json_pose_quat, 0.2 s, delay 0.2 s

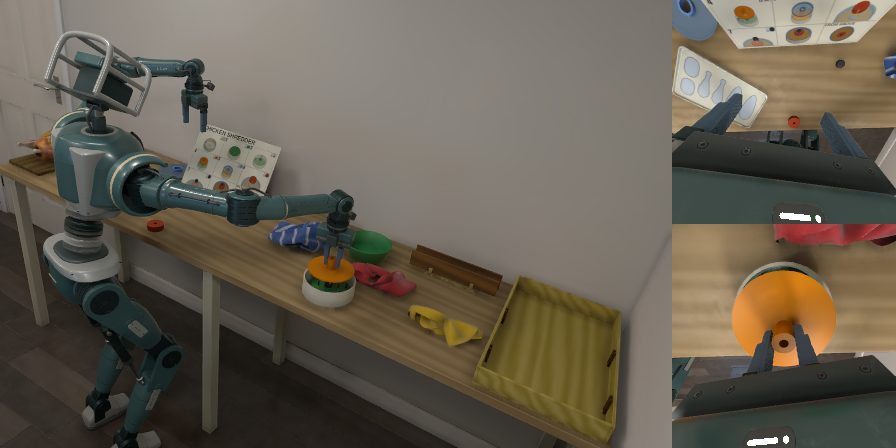R 470 -591 118, 0 0 -100, 44 -90 0, 28. L 449 173 337, 0 0 -100, 0 -100 0, 110. Base. Camera -538 -1460 941, 67 58 -46, 70 -70 13
{"right": {"position": [0.470, -0.591, 0.118], "rotation": [0.000, -0.974, -0.228, -0.001], "gripper": 0.028}, "left": {"position": [0.449, 0.173, 0.337], "rotation": [0.000, 1.000, 0.001, 0.000], "gripper": 0.110}, "base": [0.000, 0.000, 0.000]}

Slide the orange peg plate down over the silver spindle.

{"right": {"position": [0.469, -0.590, 0.110], "gripper": 0.000}}
